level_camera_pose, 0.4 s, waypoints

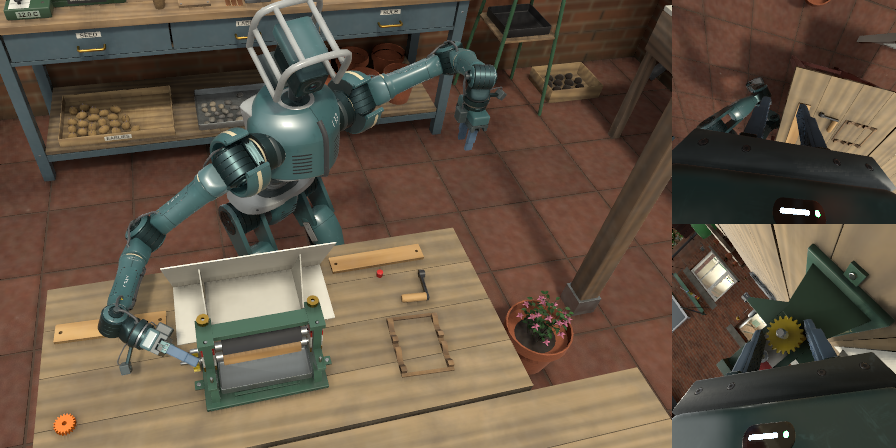R -269 1257 733, 91 29 -31, -11 87 48, 55. L 416 1058 1339, 0 100 0, 25 0 -97, 38. Base. Camera 1372, 4 73 69, 100 -5 0
R433814433591529469489587548055 L604764585500600500525500403038 B500500500

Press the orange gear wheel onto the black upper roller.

R423814431590530468488587548055
